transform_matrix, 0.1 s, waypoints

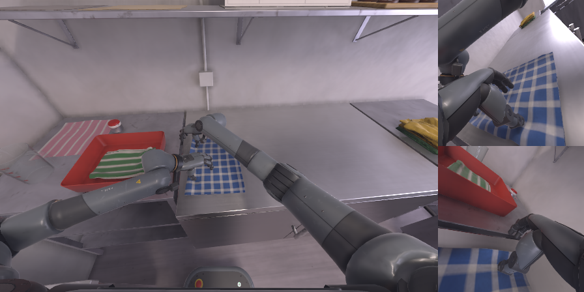R 678 153 27, 11 21 -97, 43 87 24, 67, tips 17 5 123, 27 88 125, 6 89 125, -16 89 121. L 489 73 27, 15 -19 -97, -57 78 -24, 67, tips 17 -5 124, 27 -88 125, 6 -88 124, -16 -89 121. Base. Head 0 46. Camera 129 0 558, 70 0 -72, 0 -100 0
right matrix: -0.898 0.428 0.105 0.678 0.441 0.873 0.210 0.153 -0.002 0.235 -0.972 0.027; gripper: 0.067; thumb: 0.017 0.005 0.123; index: 0.027 0.088 0.125; middle: 0.006 0.089 0.125; ring: -0.016 0.089 0.121
left matrix: -0.807 -0.571 0.153 0.489 -0.591 0.784 -0.191 0.073 -0.011 -0.245 -0.970 0.027; gripper: 0.067; thumb: 0.017 -0.005 0.124; index: 0.027 -0.088 0.125; middle: 0.006 -0.088 0.124; ring: -0.016 -0.089 0.121
base: 0.000 0.000 0.000
head: 0.002 0.800

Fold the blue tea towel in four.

right matrix: -0.897 0.429 0.106 0.679 0.442 0.870 0.217 0.153 0.001 0.242 -0.970 0.032; gripper: 0.066; thumb: 0.017 0.005 0.124; middle: 0.006 0.088 0.125; ring: -0.016 0.088 0.121
left matrix: -0.806 -0.572 0.153 0.490 -0.592 0.783 -0.189 0.074 -0.012 -0.243 -0.970 0.032; gripper: 0.069; thumb: 0.017 -0.004 0.124; ring: -0.016 -0.087 0.121
head: 0.005 0.799
